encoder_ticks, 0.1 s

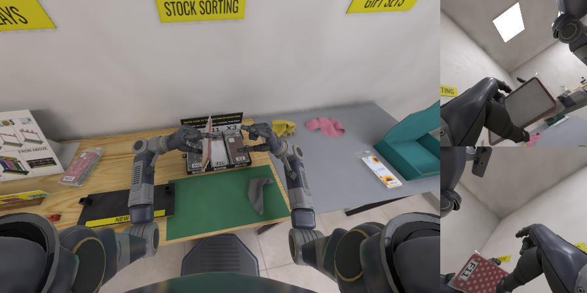R joints 34 17 -30 79 135 -92 -84, 416 -72 282, 0 100 0, 0 0 100, 71, tips 15 -12 123, 15 105 124, 6 43 74, -10 40 66, -21 39 60. L joints 19 18 -10 83 112 -94 -78, 429 48 241, 3 -94 -33, -1 33 -94, 59, tips 15 4 124, 15 -95 126, 6 -45 63, -10 -42 56, -22 -42 51. Torso joints 603. Base. Head 0 53. Camera 107 0 655, 60 0 -80, 0 -100 0
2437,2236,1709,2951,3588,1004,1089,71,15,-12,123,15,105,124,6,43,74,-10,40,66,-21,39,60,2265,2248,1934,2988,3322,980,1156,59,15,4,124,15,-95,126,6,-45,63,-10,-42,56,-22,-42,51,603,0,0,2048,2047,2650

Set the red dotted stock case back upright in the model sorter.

2437,2236,1709,2951,3588,1004,1089,71,15,-11,123,15,105,124,6,44,73,-10,40,66,-21,39,60,2230,2213,1938,2990,3398,1005,1123,44,15,-4,126,15,-87,127,6,-45,62,-10,-41,57,-21,-41,52,603,0,0,2048,2049,2650
